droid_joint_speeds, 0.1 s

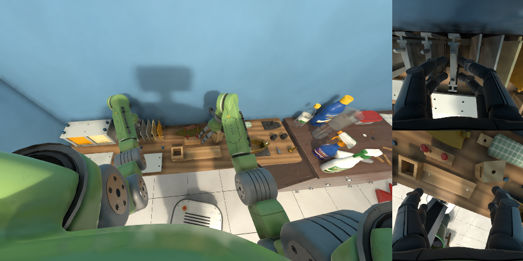R joints -20 -12 84 35 140 130 -153, 499 -16 1026, 2 12 -99, 61 -79 -9, 126, tips 18 -74 147, 18 74 147, -18 74 147, -18 -74 147. L joints 33 13 33 60 38 -119 113, 520 490 946, 11 11 -99, 27 -96 -8, 19, tips 18 8 146, 18 -28 147, -18 -28 147, -18 8 147. Torso joints 819. Base. Camera 103 14 1653, 54 9 -84, 17 -99 0

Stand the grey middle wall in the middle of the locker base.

[0.00, 0.01, 0.00, 0.00, 0.00, 0.00, 0.00, 0.00, 0.000, 0.000, 0.000, 0.000, 0.000, 0.000, 0.000, 0.000, 0.000, 0.000, 0.000, 0.000, 0.00, 0.01, 0.00, -0.01, 0.00, 0.00, 0.00, 0.84, 0.000, 0.000, 0.000, 0.000, 0.000, 0.000, 0.000, 0.000, 0.000, 0.000, 0.000, 0.000, 0.000, 0.000, 0.000, 0.00]
